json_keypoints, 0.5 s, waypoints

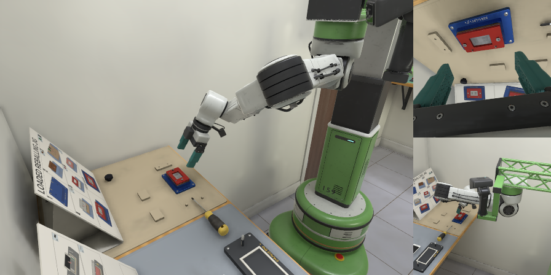R 686 -328 126, 32 -33 -89, 35 91 -21, 94. Base. Camera 1189 316 630, -61 -64 -47, -71 70 -3
{"arm": {"points": [647.5, -288.4, 232.8, 666.2, -379.5, 138.0, 706.2, -275.6, 114.4]}, "base": [0.0, 0.0, 0.000]}

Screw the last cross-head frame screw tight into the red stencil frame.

{"arm": {"points": [627.0, -282.2, 238.8, 660.9, -381.1, 156.8, 693.7, -277.0, 124.0]}}
